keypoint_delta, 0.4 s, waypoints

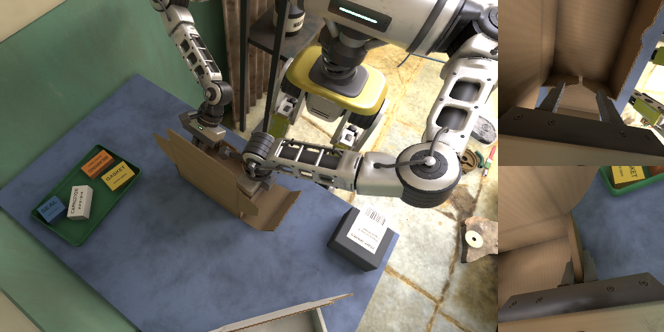R -140 775 406, -38 78 -50, -79 1 61, 10. L 38 726 288, -1 100 0, 61 0 80, 60. Base. Camera 802, 3 90 44, 100 -3 0

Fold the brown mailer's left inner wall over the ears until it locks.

R497509501492497502500496496 L524458478467494515523504528 B500500500
